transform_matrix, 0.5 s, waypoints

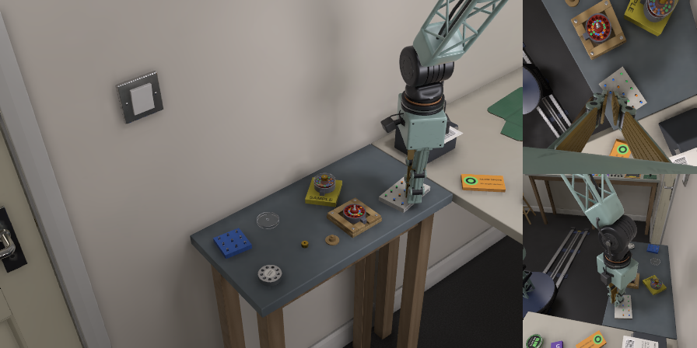R 843 -289 36, 0 0 -100, 82 -57 0, 12. Camera 70 636 990, 67 -43 -60, -58 -81 -7
matrix: 0.566 0.825 -0.001 0.843 0.825 -0.566 0.001 -0.289 0.000 -0.002 -1.000 0.036; gripper: 0.012

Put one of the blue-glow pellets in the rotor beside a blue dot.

matrix: 0.566 0.825 0.000 0.843 0.825 -0.566 0.000 -0.289 0.000 0.000 -1.000 0.035; gripper: 0.000
